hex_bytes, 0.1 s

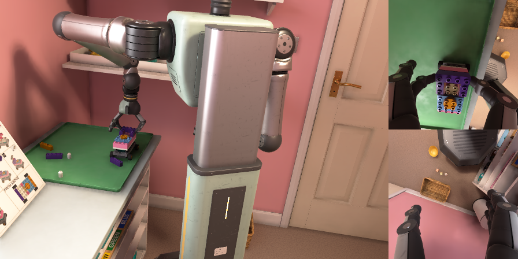R 137 624 1436, 0 100 0, -94 0 -33, 126, tips 0 -75 145, 23 74 147, 0 74 147, -23 74 147. L -240 618 1381, -4 100 6, 99 5 -11, 57, tips 0 37 138, 23 -78 145, 0 -37 140, -23 -77 145. Base. Camera 716, 3 39 92, 100 -9 0

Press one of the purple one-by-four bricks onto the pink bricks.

8007FC80080080080000080080080080080080080080080080080080080080080B7B77FB802AB6800800800800800800800800800800800800800800800
